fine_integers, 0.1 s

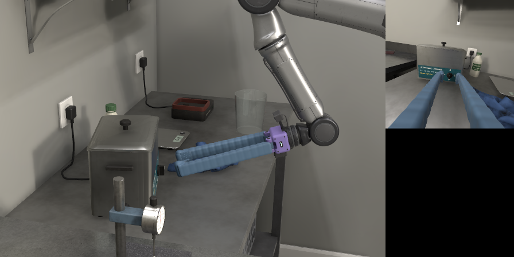R 776 118 85, 93 24 -27, 26 -97 0, 55. Camera 335 1671 794, 24 -90 -35, -96 -26 1
77633,11758,8490,-23670,-3111,-17985,5483

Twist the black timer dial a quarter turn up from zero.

77595,11595,7359,-23244,-3039,-18452,5483
